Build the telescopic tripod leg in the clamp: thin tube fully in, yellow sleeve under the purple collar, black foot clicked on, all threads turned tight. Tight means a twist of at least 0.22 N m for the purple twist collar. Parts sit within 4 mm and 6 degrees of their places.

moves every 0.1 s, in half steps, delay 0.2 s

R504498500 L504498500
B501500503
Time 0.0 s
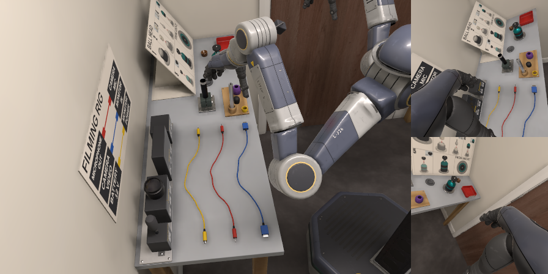C550 R575654510500600500439500579096t515488623i521606624m504606625r487607622l472604602e600653435 L497653427500600500561500421096t515512623i521394624m504394625r487393622l472396602e526652349

B505500512
R502500499 B510500524
B515499536
B519499546
B523500554
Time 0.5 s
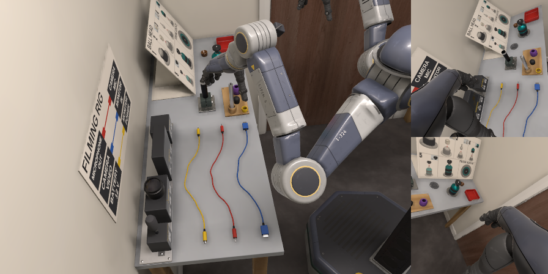C550 R568654509500600500435500576096t515488623i521606624m504606625r487607622l472604602e597653436 L494653422500600500565500424096t515512623i521394624m504394625r487393622l472396602e527652346

B527500562
B529500569
B530500573
B531501574
L504498499 B531501574
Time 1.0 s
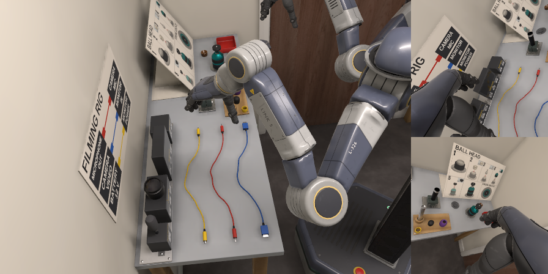C550 R536654500500600500419500558096t515488623i521606624m504606625r487607622l472604602e583653436 L485653399500600500581500441096t515512623i521394624m504394625r487393622l472396602e534652333

B530500573
B529500570
B527500564
B524500557
B520500548
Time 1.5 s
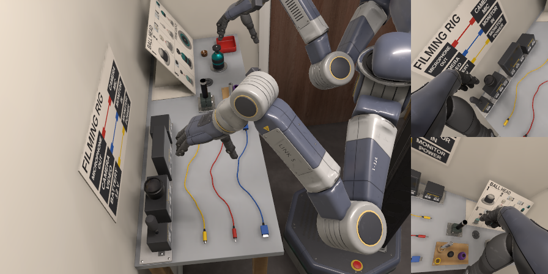C550 R502654480500600500406500533096t515488623i521606624m504606625r487607622l472604602e565653431 L481653368500600500594500466096t515512623i521394624m504394625r487393622l472396602e547652319

B516500538
B511500527
B506500516
hold
hold
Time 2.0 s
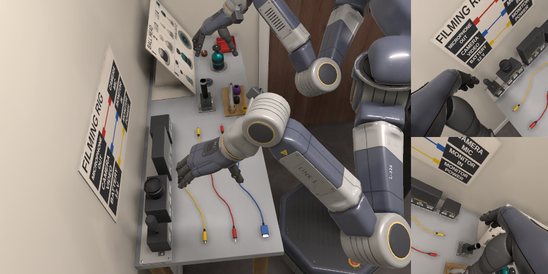C550 R486654465500600500402500519096t515488623i521606624m504606625r487607622l472604602e556653426 L483653351500600500598500481096t515512623i521394624m504394625r487393622l472396602e557652313

hold
hold
hold
R506514510t500506501i500494501m500493500r500493500l500495503
R513530522500498502500t500512501i500488501m500488500r500488500l500491505
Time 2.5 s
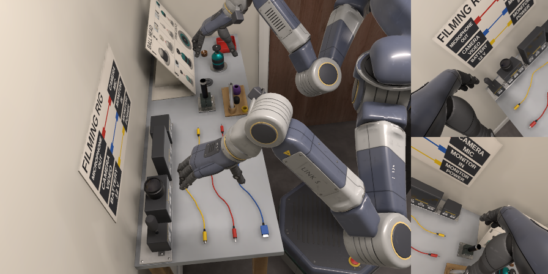C550 R486654465500600500402500518096t515488623i521606624m504606625r487607622l472604602e555653426 L483653351500600500598500481096t515512623i521394624m504394625r487393622l472396602e557652312

R518546534501494504500t500512501i500487501m500488500r500488500l500491504
R520560542501494504500t500512500i500489500m500488500r500488500l501490504
R523574549499494504500t500512500i500489500m500488500r500488500l501492503
R526584554499494504500t500512500i500489500m500488500r500488500l500487502e523554522
R526588554501494504500t500512500i500489500m500488500r500488500l500486501e531556524
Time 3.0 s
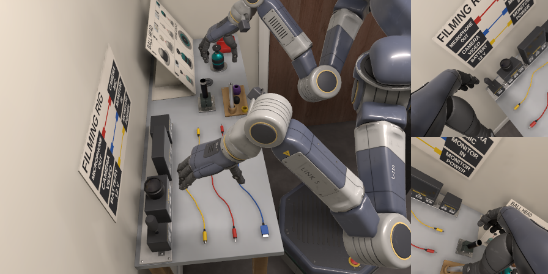C550 R490666473498600500401498515071t515503624i521589626m504590625r488590622l472592608e557662428 L483653351500600500598500481096t515512623i521394624m504394625r487393622l472396602e557652312

R523588549501494502500t500511500i500488500m500488500r500488500e532558529
R517576537501494502500t500510500i500488500m500488500r500488500l500491499e532550527
R513562524501494504500t500509500i500494500m500495500r500495500l500497500e534540521
R507546512499494504500t500502500i500495500m500495500r500495500l500496500e530528514
R505534505499494504500t500503500l500497500e522520512
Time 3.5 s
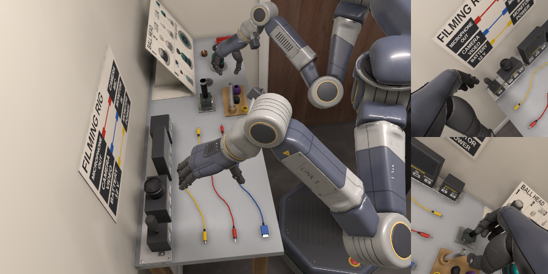C550 R495689485495600501400495508035t515521624i521571626m504571625r488571622l472574609e566677435 L483653351500600500598500481096t515512623i521394624m504394625r487393622l472396602e557652312

R504522501t500503499i500496499r500498500
R504514501501496502500t501513497i500492498m500496499
Rt500503500i500499500m500499500
Rt500507498i500497499m500498499
Rt499495501i500505501m500502500
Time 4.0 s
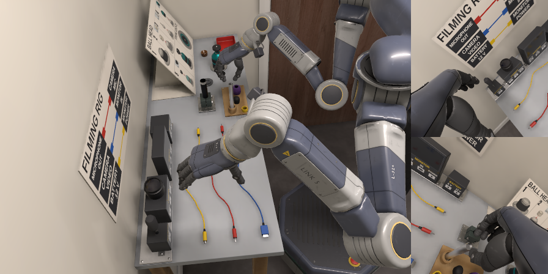C550 R495697486492600501400492504024t515527624i521565625m504567625r488568622l472571609e572683438 L483653351500600500598500481096t515512623i521394624m504394625r487393622l472396602e557652312

hold
Ri500504501
hold
hold
R503500503
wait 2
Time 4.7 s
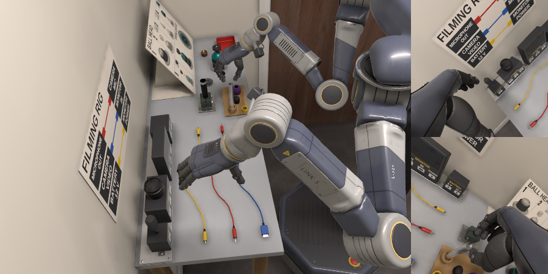C550 R495697486492600501400492504026t515526624i521568625m504568625r488568622l472571609e572683439 L483653351500600500598500481096t515512623i521394624m504394625r487393622l472396602e557652312

R504498501
hold
R502504500
R502514499
R504524499
R502530499498500500500
R502532499
R502528499
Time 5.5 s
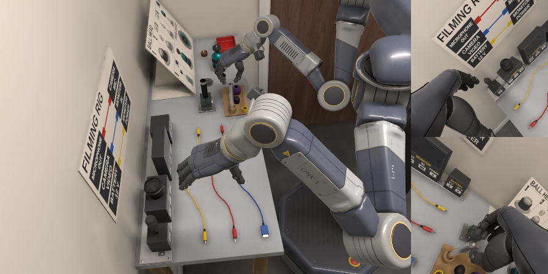C550 R496700486492600501400492504027t515526624i521568625m504568625r488568622l472571609e575684439 L483653351500600500598500481096t515512623i521394624m504394625r487393622l472396602e557652312

R504518501
R503510503
R501506502
R502502500
hold
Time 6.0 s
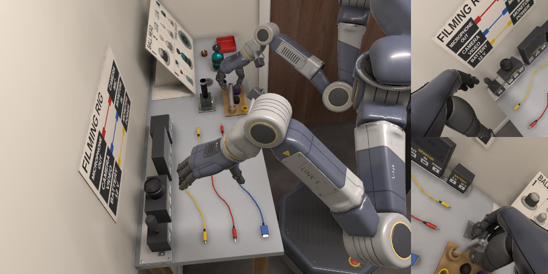C550 R496706485492600500400492504027t515526624i521568625m504568625r488568622l472571609e579687441 L483653351500600500598500481096t515512623i521394624m504394625r487393622l472396602e557652312

hold
Rt500503500i500496500m500497500r500495500l500496500
Rt500504500i500495500m500496500l500495500
Ri500495500m500496501r500495500l500495500
Rt500503501i500495500m500496501r500494500l500495500
Rt500503501i500495500m500495500r500495500l500495500
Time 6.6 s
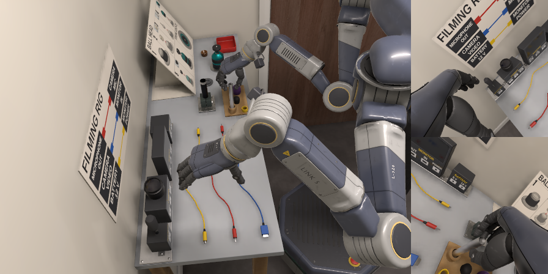C550 R496707485492600500400492504022t515528624i521565625m504566625r488565622l472568609e579687441 L483653351500600500598500481096t515512623i521394624m504394625r487393622l472396602e557652312

Rt500503501i500494500m500494500r500494500l500495500
Rt500505500i500494500m500494500r500494500l500495500
Rt500501500i500499500m500494500r500494500l500495500
Rm500494499r500494500l500495500
Rt501507498i500495499m500498499r500495500l500494500
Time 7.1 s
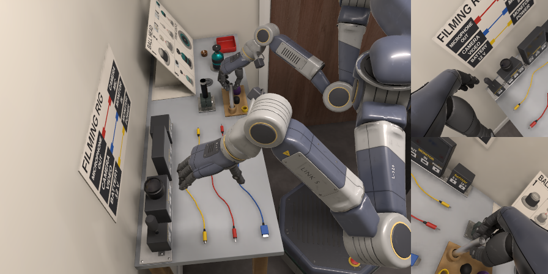C550 R496706485492600500400492504011t515532625i521558626m504558626r488557622l472560609e579687441 L483653351500600500598500481096t515512623i521394624m504394625r487393622l472396602e557652312

Rt502516495i499491497m500498498
Rt502520493i499489496m500497498
Rt501518494
R501492502i499489496
R501484502i499488496m501495498
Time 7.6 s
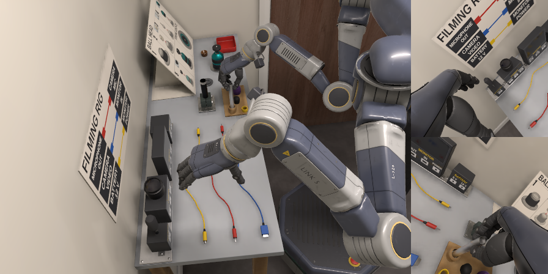C550 R496707485492600500400492504008t515534624i521558626m504556625r487550622l472553609e579687441 L483653351500600500598500481096t515512623i521394624m504394625r487393622l472396602e557652312

R502472500e480486489
R502460500t502517494
R499442504
R496428507500498500500
R483420512500494500500e419454494
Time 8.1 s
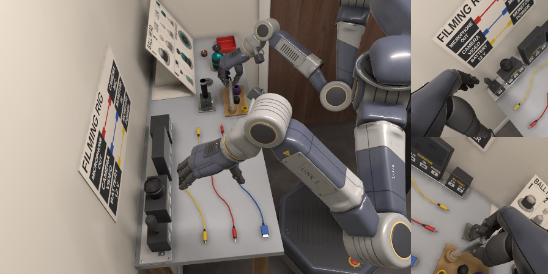C550 R496702485492600500400492504007t514535624i521557626m504556626r488550622l472552609e575684439 L483653351500600500598500481096t515512623i521394624m504394625r487393622l472396602e557652312

R466416518500494500500e405440501
R456416526500494500500t502518494i499487495m500494497e403436515
R449424532500494500500e409436525
R439442538500494500500e419442533
R432464543500494502500e434456541
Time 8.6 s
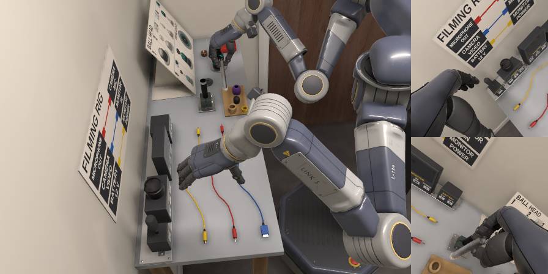C550 R488679489492600500400492499007t514535624i521558626m504557626r488550622l472552609e553671439 L483653351500600500598500481096t515512623i521394624m504394625r487393622l472396602e557652312

R439488538500494502500t503520493i500486495e453472538
R456506528500494502500t503522492i500485494m501494497e472486528
R473514516500492502500
R487516509m501493497
R495512505501496502500
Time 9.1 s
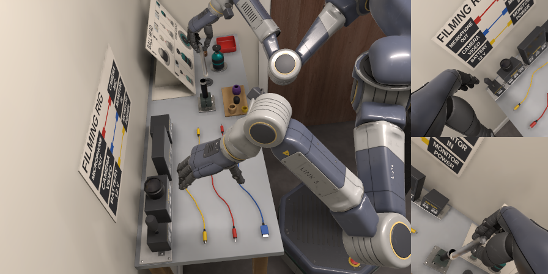C550 R472671499493600499400493493006t514535624i522557626m504556625r488550622l472552609e536660449 L483653351500600500598500481096t515512623i521394624m504394625r487393622l472396602e557652312

R500508502
hold
hold
hold
R504500501
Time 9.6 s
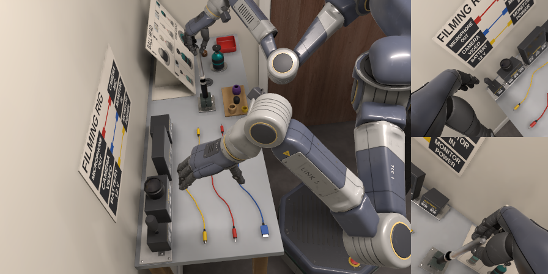C550 R469674500492600500401492490006t514535624i523557626m504557626r488550622l472552609e536661451 L483653351500600500598500481096t515512623i521394624m504394625r487393622l472396602e557652312

R505504497
R503506495
R503506497
R504506499t504521492m500492496
R504506501
R501506502
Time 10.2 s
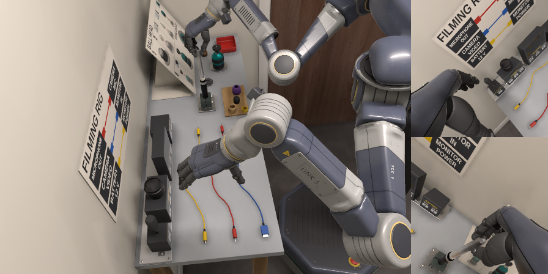C550 R470675498492600500401492490006t514535624i523557626m504557626r488550622l472552609e537662450 L483653351500600500598500481096t515512623i521394624m504394625r487393622l472396602e557652312

R501508502
R503508503
R504504501500498500500
hold
R501500502
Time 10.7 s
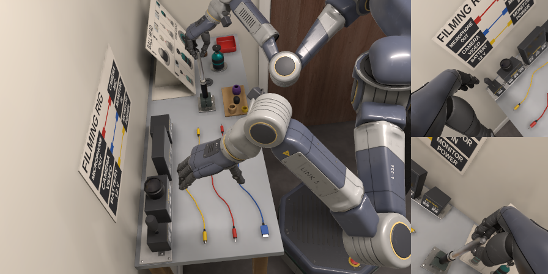C550 R470678498492600500401492490006t514535624i523557626m504556625r488550622l472552609e538664450 L483653351500600500598500481096t515512623i521394624m504394625r487393622l472396602e557652312

hold
R503500503
R503506503
R503514503t505521493i497485494
R505522503
R505528503
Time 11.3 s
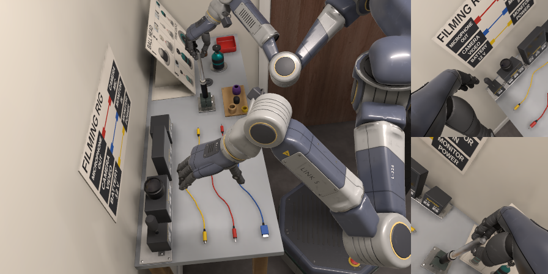C550 R470679499492600500401492489006t514535624i523557626m504556625r488550622l472552609e538664450 L483653351500600500598500481096t515512623i521394624m504394625r487393622l472396602e557652312

R503534503e513512497
R504536501
R504530501
R502522500
R501514502t502521492m501495498
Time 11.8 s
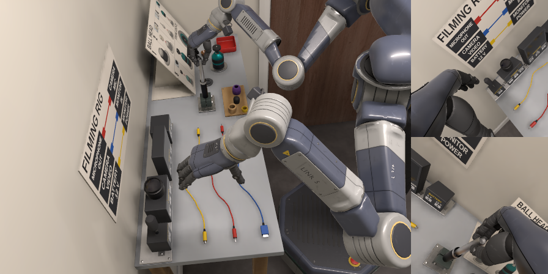C550 R470686499492600499401492489006t516535625i520558626m504555625r488550622l472552609e541668450 L483653351500600500598500481096t515512623i521394624m504394625r487393622l472396602e557652312

R503510503
hold
R502502500
hold
hold
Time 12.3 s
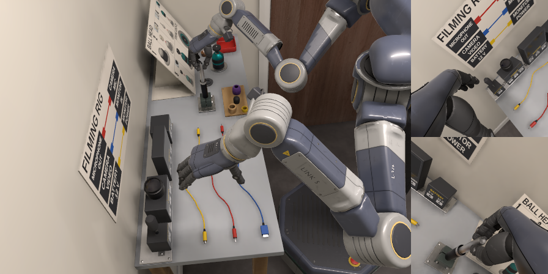C550 R470691499492600499401492489006t516535625i520558626m504556625r488550622l472552609e543670450 L483653351500600500598500481096t515512623i521394624m504394625r487393622l472396602e557652312

hold
Rt501511496i500492497m500497498
R501498502t500499500i500499500m500499500
R501496502t500498500i500501500m500502500r500502500l500502500
R504492501500502500500t500498500i499503500m500503500r500503500l500503500
R504482501498508500500t500497500i499504500m500504500r500505500l500505500
R502470500498514500500t500494500i500508500m500508500r500508499l499510500
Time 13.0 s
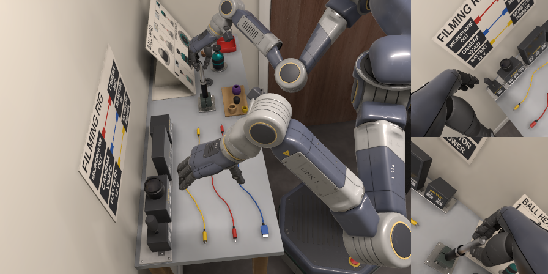C550 R470691499492600500401492489011t515532625i521559627m504557626r488551622l472553609e543670450 L483653351500600500598500481096t515512623i521394624m504394625r487393622l472396602e557652312

R504454501500522498500t500491500i501510499m500512500r500519501l500513500
R513444499500528498500i501507499m500509500r500516500e496472474
R542458488499532498500t500497500r500510500l500509500
R572484475499532498500l501506500
R583514472499532498500
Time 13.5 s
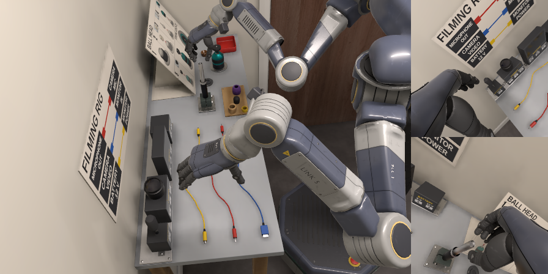C550 R472680498493600500401493509031t515524625i521570625m504569626r487569622l472568609e542666446 L483653351500600500598500481096t515512623i521394624m504394625r487393622l472396602e557652312

R581540473499532498500e588546462
R569562478499532496500e598550471
R561576480499532496500e605552485
R554580483499530498500e608548496
R552580482499530498500e606538504
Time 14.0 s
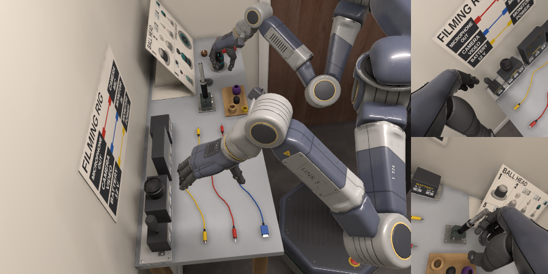C550 R493689491496600500408496539031t515524625i521570625m504570626r487570622l473573609e563676436 L483653351500600500598500481096t515512623i521394624m504394625r487393622l472396602e557652312

R551582484499532498500e599528507
R547582487501532496500e585516505
R533570490499532496500
R518556492499532498500
R509544496499532498500
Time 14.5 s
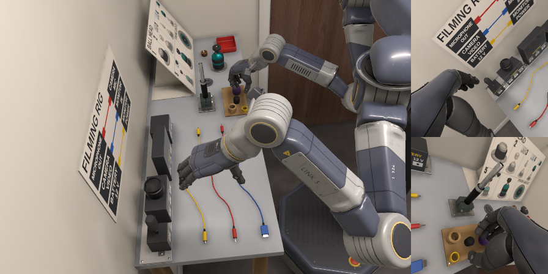C550 R506712486498600501424498565031t515524625i521570625m504570626r487570622l473573609e592686436 L483653351500600500598500481096t515512623i521394624m504394625r487393622l472396602e557652312

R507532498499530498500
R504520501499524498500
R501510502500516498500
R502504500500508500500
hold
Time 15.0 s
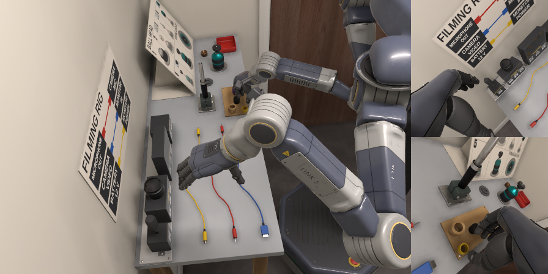C550 R508722485500600500444500583031t515524625i521570625m504570626r487570622l473573609e595683433 L483653351500600500598500481096t515512623i521394624m504394625r487393622l472396602e557652312

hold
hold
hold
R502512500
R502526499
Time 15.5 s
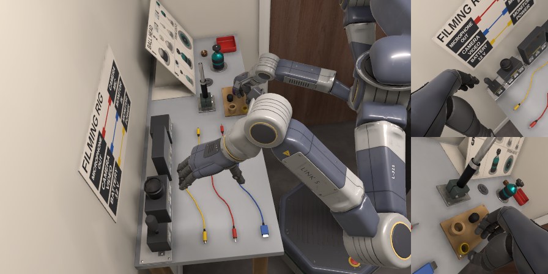C550 R508722485500600500446500584031t515524625i521570625m504570626r487570622l473573609e594683433 L483653351500600500598500481096t515512623i521394624m504394625r487393622l472396602e557652312

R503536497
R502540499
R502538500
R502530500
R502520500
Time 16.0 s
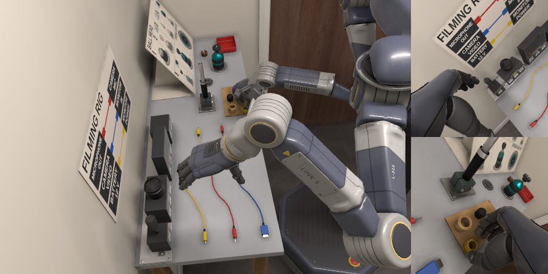C550 R508731484500600500446500584031t515524625i521570625m504570626r487570622l473573609e596684435 L483653351500600500598500481096t515512623i521394624m504394625r487393622l472396602e557652312

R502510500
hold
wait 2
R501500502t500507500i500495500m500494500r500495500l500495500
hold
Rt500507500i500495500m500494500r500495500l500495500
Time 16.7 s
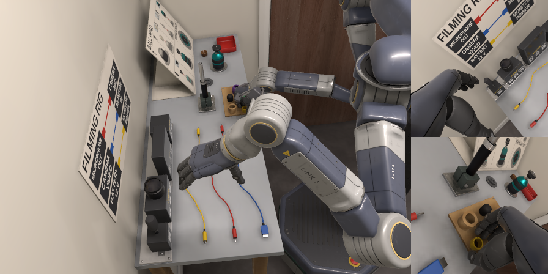C550 R508735484500600500446500584031t515524625i521570625m504570626r487570622l473573609e597686436 L483653351500600500598500481096t515512623i521394624m504394625r487393622l472396602e557652312

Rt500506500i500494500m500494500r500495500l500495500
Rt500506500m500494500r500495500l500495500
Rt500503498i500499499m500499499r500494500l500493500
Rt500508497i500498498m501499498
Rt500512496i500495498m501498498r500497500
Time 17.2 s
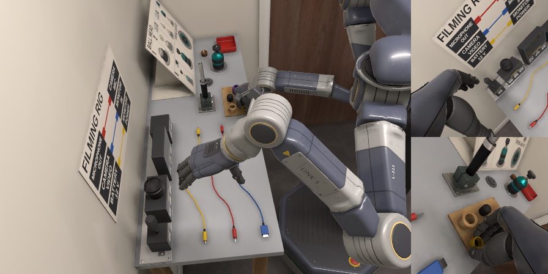C550 R508735484500600500445500584017t515531626i521563626m503562626r487561622l472564609e597686436 L483653351500600500598500481096t515512623i521394624m504394625r487393622l472396602e557652312

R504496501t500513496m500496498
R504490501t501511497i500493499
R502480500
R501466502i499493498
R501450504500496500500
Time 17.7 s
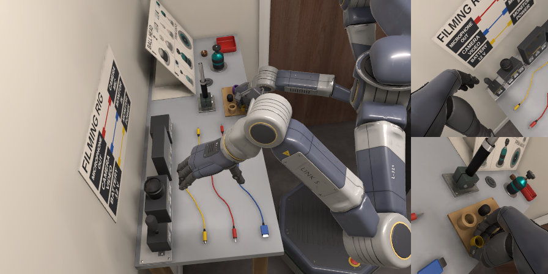C550 R508734484500600500445500584016t515533624i521564625m503563625r487558622l472560609e597685436 L483653351500600500598500481096t515512623i521394624m504394625r487393622l472396602e557652312

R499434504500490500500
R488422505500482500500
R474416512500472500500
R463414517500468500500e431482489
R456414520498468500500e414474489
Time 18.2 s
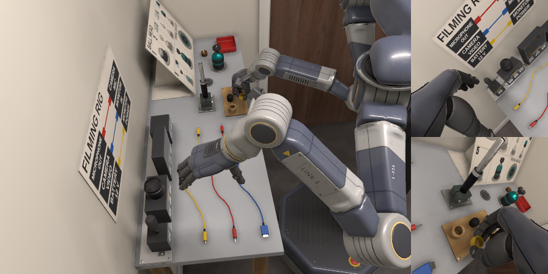C550 R506718485500600500439500579015t516533624i521564625m503563625r487558622l472560609e593683434 L483653351500600500598500481096t515512623i521394624m504394625r487393622l472396602e557652312

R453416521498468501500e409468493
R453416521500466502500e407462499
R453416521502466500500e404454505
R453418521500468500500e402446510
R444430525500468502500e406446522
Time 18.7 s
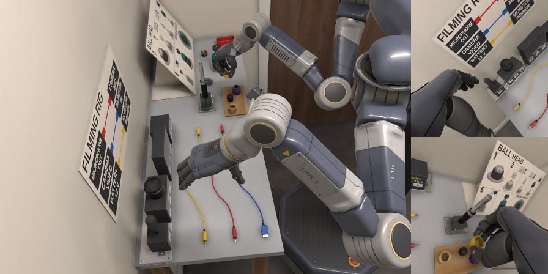C550 R492692490500600500416501554015t516533624i521564625m503563625r487558622l472560609e570675432 L483653351500600500598500481096t515512623i521394624m504394625r487393622l472396602e557652312

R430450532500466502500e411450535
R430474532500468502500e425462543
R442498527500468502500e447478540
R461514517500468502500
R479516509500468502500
